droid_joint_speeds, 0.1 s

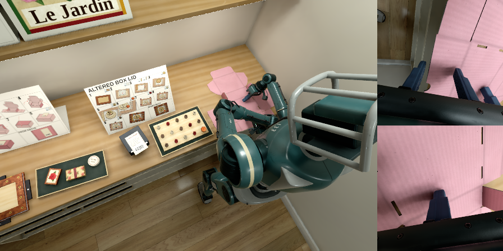R joints 25 6 -4 74 33 -100 -4, 485 -155 17, -7 43 -90, -17 88 44, 0. L joints 63 -14 -115 85 45 -84 34, 310 -120 10, 37 8 -92, 91 17 38, 55. Torso joints 474. Base. Camera -33 469 1063, 36 -18 -91, -25 -96 9

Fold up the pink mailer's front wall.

[0.01, 0.00, 0.00, -0.01, 0.00, 0.00, 0.00, 1.00, 0.10, 0.06, 0.08, 0.07, 0.07, -0.03, -0.06, 0.50, 0.000, 0.000, 0.000, 0.00]
